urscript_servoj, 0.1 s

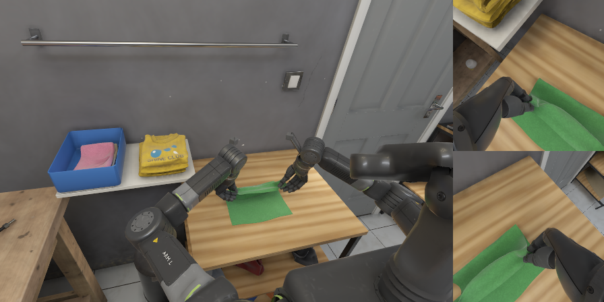R joints 72 33 -58 96 59 -98 123, 553 -124 92, 4 59 -81, 41 -74 -52, 0, tips 13 44 125, 19 54 127, 2 48 125, -13 47 122, -28 49 109. L joints 77 27 -66 93 61 -96 129, 553 71 92, 3 -59 -81, -41 -74 53, 0, tips 14 -45 125, 21 -53 126, 4 -47 125, -13 -47 122, -28 -49 110. Torso joints 236. Base. Camera -51 294 731, 78 -23 -58, -24 -97 6
servoj([1.2538, 0.5755, -1.0178, 1.6685, 1.0239, -1.7117, 2.1392]) # right
rq_move(255) # right
set_thumb([0.013, 0.044, 0.125]) # right
set_index([0.019, 0.054, 0.127]) # right
set_middle([0.002, 0.048, 0.125]) # right
set_ring([-0.013, 0.047, 0.122]) # right
set_little([-0.028, 0.049, 0.109]) # right
servoj([1.3443, 0.4761, -1.1501, 1.6229, 1.0578, -1.6755, 2.2487]) # left
rq_move(255) # left
set_thumb([0.014, -0.045, 0.125]) # left
set_index([0.021, -0.053, 0.126]) # left
set_middle([0.004, -0.047, 0.125]) # left
set_ring([-0.013, -0.047, 0.122]) # left
set_little([-0.028, -0.049, 0.110]) # left
set_torso([0.236])
set_base([0.000, 0.000, 0.0000])

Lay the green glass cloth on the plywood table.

servoj([1.2318, 0.5723, -1.0280, 1.6822, 1.0498, -1.7606, 2.1666]) # right
rq_move(254) # right
set_thumb([0.019, 0.078, 0.109]) # right
set_index([0.019, 0.034, 0.118]) # right
set_middle([0.005, 0.038, 0.121]) # right
servoj([1.3223, 0.4681, -1.1581, 1.6328, 1.0916, -1.7270, 2.2759]) # left
set_thumb([0.019, -0.077, 0.110]) # left
set_index([0.019, -0.032, 0.117]) # left
set_middle([0.005, -0.038, 0.120]) # left
set_base([0.000, 0.000, 0.0002])
